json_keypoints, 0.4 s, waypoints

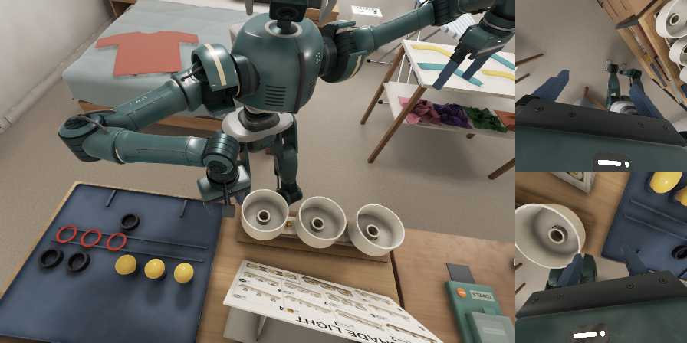R 323 -301 167, 0 0 -100, -4 -100 0, 68. L 351 332 401, 0 0 -100, 0 -100 0, 110. Base. Camera 609 -397 736, -50 31 -81, 45 89 7
{"right": {"points": [323.0, -300.6, 287.2, 324.8, -256.7, 167.1, 321.7, -345.1, 167.3]}, "left": {"points": [350.7, 331.7, 521.5, 350.7, 266.5, 401.6, 350.6, 396.5, 401.4]}, "base": [0.0, 0.0, 0.000]}

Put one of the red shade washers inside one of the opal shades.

{"right": {"points": [281.1, -441.2, 286.6, 295.8, -399.5, 166.6, 266.1, -482.8, 166.6]}, "left": {"points": [350.4, 331.6, 521.2, 350.6, 266.6, 401.3, 350.4, 396.6, 401.2]}}
